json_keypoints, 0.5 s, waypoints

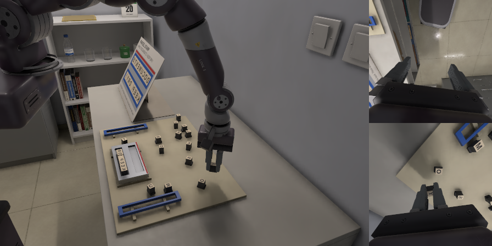R 11 -638 893, 0 0 -100, 29 96 0, 17. L 350 -16 1031, 0 0 -100, 0 100 0, 94. Base. Camera -559 -495 1381, 86 -8 -51, -9 -100 2
{"right": {"points": [10.8, -637.2, 1013.0, 5.4, -655.6, 893.1, 16.1, -620.1, 892.9]}, "left": {"points": [349.8, -16.5, 1151.3, 349.6, 40.8, 1031.5, 349.6, -73.2, 1031.2]}, "base": [0.0, 0.0, 0.000]}

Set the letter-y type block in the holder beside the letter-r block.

{"right": {"points": [24.1, -612.1, 1024.0, 10.2, -620.0, 903.9, 37.6, -603.1, 904.0]}, "left": {"points": [349.8, -16.4, 1151.3, 349.7, 40.7, 1031.4, 349.7, -73.3, 1031.3]}}
